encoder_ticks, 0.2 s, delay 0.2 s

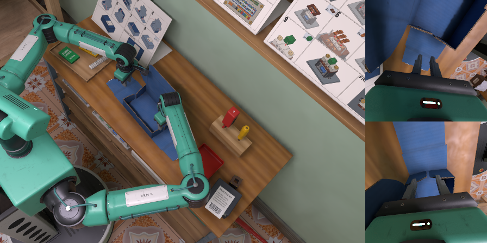R joints 98 34 -100 100 -84 83 -24, 584 -124 77, 0 1 -100, -100 0 0, 51. L joints 84 36 -78 103 87 -99 -7, 570 141 96, 1 0 -100, -96 -28 -1, 21. Torso joints 539. Base. Camera 79 -548 1446, 37 25 -89, 75 -65 13
3165,2429,912,3186,1091,2990,1771,51,3005,2456,1155,3225,3033,923,1968,21,539,0,0,2048

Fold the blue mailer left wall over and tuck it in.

3160,2427,891,3185,1087,2974,1771,54,2988,2549,1152,3243,3029,943,2302,8,537,0,0,2048
